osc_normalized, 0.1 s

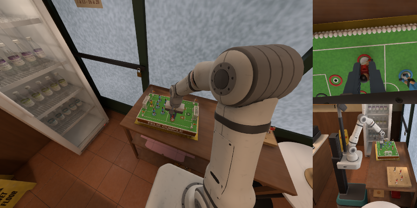R 439 241 101, 0 -1 -100, -9 100 -1, 12. Base. Camera -2 181 679, 64 26 -72, 38 -92 0

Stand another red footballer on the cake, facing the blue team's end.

[0.000, 0.000, 0.000, 0.000, 0.000, 0.000, 0.57, 0.000, 0.000, 0.000]
